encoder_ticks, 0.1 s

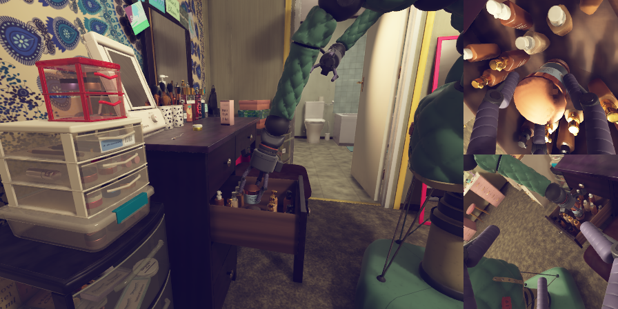R joints 8 20 21 98 52 64 52, 494 -45 532, -2 91 -41, 100 -2 -8, 102. L joints 22 65 7 83 81 -23 79, 594 360 113, 26 22 -94, 21 -96 -17, 62. Torso joints 103. Camera 234 964 423, 57 -78 -24, -81 -59 -2
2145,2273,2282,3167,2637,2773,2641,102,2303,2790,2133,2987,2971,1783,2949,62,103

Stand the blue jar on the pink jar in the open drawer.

2145,2273,2282,3167,2637,2773,2641,102,2312,2819,2140,2955,2948,1787,2966,53,103
